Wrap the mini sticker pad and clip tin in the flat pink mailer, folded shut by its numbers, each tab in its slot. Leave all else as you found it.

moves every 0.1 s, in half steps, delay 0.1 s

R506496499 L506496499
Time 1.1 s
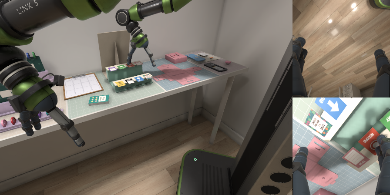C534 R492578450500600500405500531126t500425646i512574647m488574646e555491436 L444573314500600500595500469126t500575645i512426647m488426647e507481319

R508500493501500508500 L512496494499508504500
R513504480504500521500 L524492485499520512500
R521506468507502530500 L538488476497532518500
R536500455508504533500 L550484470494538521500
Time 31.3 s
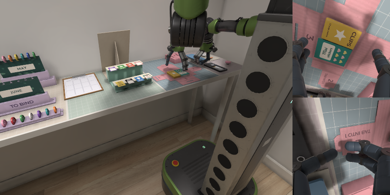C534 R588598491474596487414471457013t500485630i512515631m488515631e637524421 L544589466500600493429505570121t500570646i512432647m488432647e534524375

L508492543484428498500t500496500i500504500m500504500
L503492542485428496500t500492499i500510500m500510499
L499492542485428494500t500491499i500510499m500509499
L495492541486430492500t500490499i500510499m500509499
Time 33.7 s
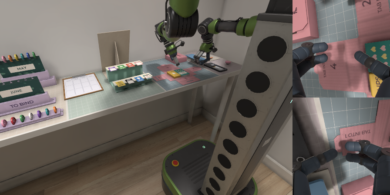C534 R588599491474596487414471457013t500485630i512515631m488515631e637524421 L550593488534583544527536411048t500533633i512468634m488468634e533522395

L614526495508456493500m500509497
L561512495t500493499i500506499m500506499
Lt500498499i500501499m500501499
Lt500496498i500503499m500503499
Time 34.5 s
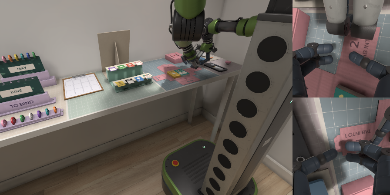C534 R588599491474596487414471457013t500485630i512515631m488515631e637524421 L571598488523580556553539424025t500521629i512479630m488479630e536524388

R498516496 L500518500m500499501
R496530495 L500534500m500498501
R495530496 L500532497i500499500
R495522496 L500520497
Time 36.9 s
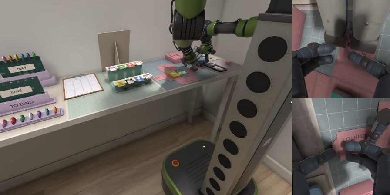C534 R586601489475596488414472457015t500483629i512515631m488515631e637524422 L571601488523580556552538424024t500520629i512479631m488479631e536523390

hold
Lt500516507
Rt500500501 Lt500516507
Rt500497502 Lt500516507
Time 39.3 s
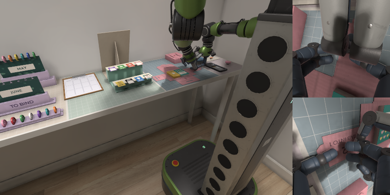C534 R581602486453585477424448462012t500485629i512515631m488515631e636524421 L570601489523579556553538424026t500522629i512479631m488479631e536523390

R517480508501500496500t500498501
R524468511502500494500
R520474510t500499501
hold
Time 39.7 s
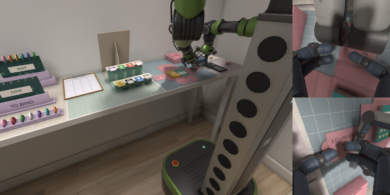C534 R583599488455586477423449462014t500484629i512515631m488515631e636524420 L570601489523579556553538424026t500522629i512479631m488479631e536523390

R504496501501500498500
hold
hold
R514508508504500491500
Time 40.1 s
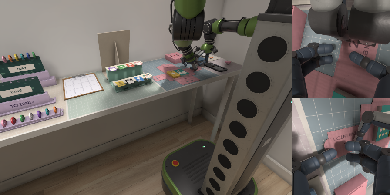C534 R584598488455587478422450461014t500484630i512515631m488515631e636524420 L570601489523579556553538424026t500522629i512479631m488479631e536523390

R525516516509498484500
R525526516511498478500
R516530509511500478500
R500524500
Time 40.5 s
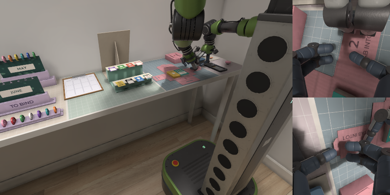C534 R588601490464591481419459459014t500484630i512515631m488515631e636524420 L570601489523579556553538424026t500522629i512479631m488479631e536523390

R489512494 Lt500517507
R488502493
R489496494499500502500
R489494494497500508500
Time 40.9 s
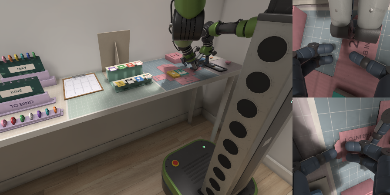C534 R587603490468593484417464458014t500483630i512515631m488515631e636524422 L570601489523579556553538424026t500522629i512479631m488479631e536523390

R489494494496500509500t500502499
R491496496
hold
R497500498t500502500
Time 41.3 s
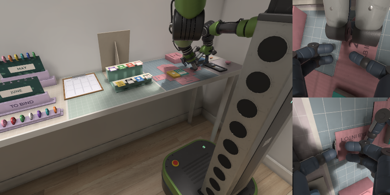C534 R586602489465592482418460459014t500484629i512515631m488515631e636524421 L570601489523579556552538424026t500522629i512479631m488479631e536523390

R500500500499500502500
hold
R500500500t500501500 Lt500518506
R498498499499500502500
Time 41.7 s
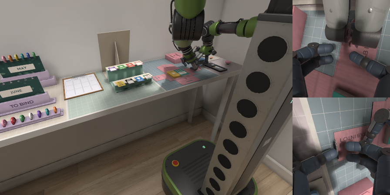C534 R585602489464592482418460459013t500485629i512515631m488515631e636524421 L570601489523579556553538424026t500522630i512479631m488479631e536523390

R495494496498500506500
R491492496497500508500
R489492494497500508500
R489494494497500508500
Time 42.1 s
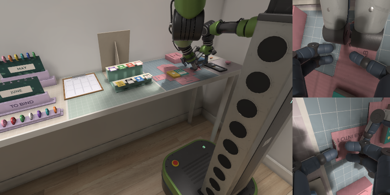C534 R584601488461590481419457460013t500485629i512515631m488515631e636524421 L570601489523579556553538424027t500522629i512479631m488479631e536523390

R489498494496500509500
R489502494494500511500t500501500
R489506494494500511500t500500501
R492510494496500509500t500499500
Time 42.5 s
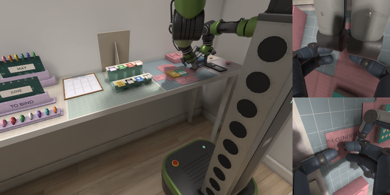C534 R582600487456587479422451461013t500485629i512515631m488515631e636524421 L570601489523579556553538424027t500523629i512479631m488479631e536523390

R494512495495500506500t500499500
R495512496496500505500
hold
R504496501500500500500
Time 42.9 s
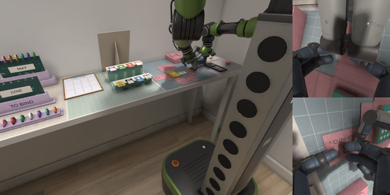C534 R581602487453585477424448462012t500486628i512515631m488515631e636524421 L570601489523579556553538424027t500523629i512479631m488479631e536523390

R517478508502500497500t500498502 Lt500517507
R522470511504500495500t500498502
R518476509
hold
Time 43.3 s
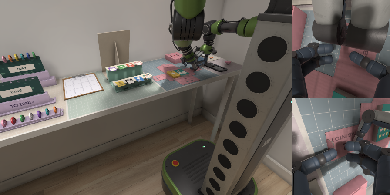C534 R583598488455586478423449461014t500484630i512515631m488515631e636524420 L570601489523579556553538424027t500522630i512479631m488479631e536523390

Rt500500499
hold
hold
Lt500517506
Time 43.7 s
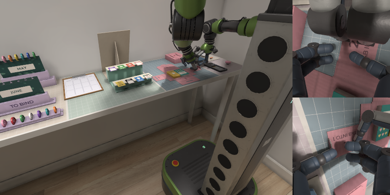C534 R584598488455586478423450461014t500484629i512515631m488515631e636524420 L570601489523579556553538424027t500522630i512479631m488479631e536523390

hold
R500502503
hold
hold
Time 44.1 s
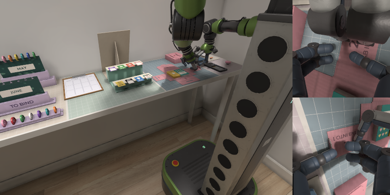C534 R584598488455586478423450461014t500484629i512515631m488515631e636524420 L570601489523579556553538424027t500522629i512479631m488479631e536523390

hold
L500496493
R501498498500498500500 L497474490500504503500
R496492492500494500500 L489456482498520509500
R490484483501488498500 L478448469497540518500t500509503
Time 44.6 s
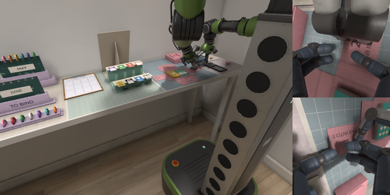C534 R584598489455586478423450461014t500484629i512515631m488515631e636524420 L570599488523580556552538424033t500529633i512479631m488479631e536524389

R483478472501484498500 L463448455498554523500t500493498
R478478466500482500500 L451458441498560526500t500499500i500501499m500500499
R470484463500480500500 L440474433498566526500t500490497i500506497m500506497
R467492461499478502500 L433488426499572529500t500496495i500498500m500498500
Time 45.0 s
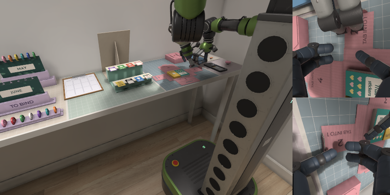C534 R582595485458587474426450455014t500484629i512515631m488515631e637524419 L565591482528583548525542413038t500533634i512479631m488479631e535524386

R465496457499478502500 L425496417501578528500t500491495
R463498453499478502500 L420500413504580528500t500504500m500496501
R458498449499476502500 L420502410507580528500t500496499i500497501m500497501
R455498444499476502500 L422504414510578527500t500497499
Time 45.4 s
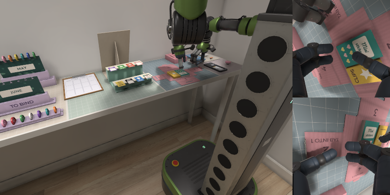C534 R576594478461587469432450446014t500484629i512515631m488515631e639523419 L553590469533588535479543412033t500528630i512478630m488478630e534524379

R451498441499476502500 L428510422513576522500
R447500438499476502500 L437520431512574517500m500499500
R443500435499476502500 L444534441512572514500
R443500435497478500500 L451542449512568511500
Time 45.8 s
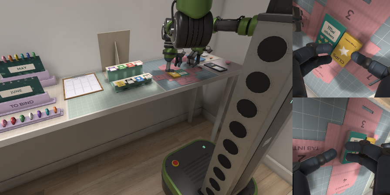C534 R568594468465586463441449437014t500484629i512515631m488515631e640523421 L541592455535590526439543434032t500525630i512477631m488477631e535524367

R459498452 L467534463508548509500
R480500473499492502500
R496500489 L496506492
hold
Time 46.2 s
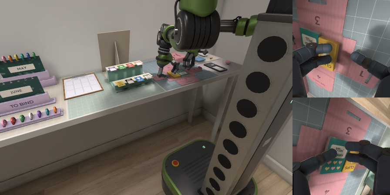C534 R560594460469586459447449432014t500484629i512515631m488515631e640524424 L534597449538590519420543459032t500525630i512477631m488476631e536523361

R501498498500500500500
L501500498500500500500
hold
hold
hold
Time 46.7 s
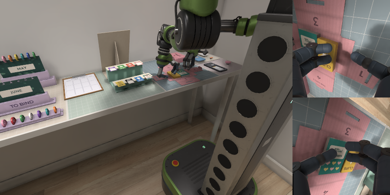C534 R560594460469586459448449432014t500484629i512515631m488515631e640524424 L534598448538591519419542459032t500525630i512477631m488476631e536523361

R500516493500506500500 L500514500500506500500
R501532488500510500500 L502528501500510500500
R501538488500510500500 L502530501500510500500
R500534493 L503520502
